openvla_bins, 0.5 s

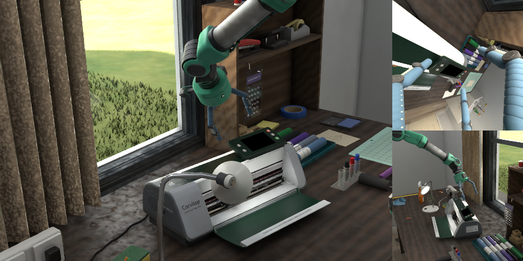R 99 -34 1796, 31 54 78, -57 -55 61, 128. Camera 911, -3 -93 -37

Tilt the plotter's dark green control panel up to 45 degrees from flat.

142 149 161 128 128 128 255
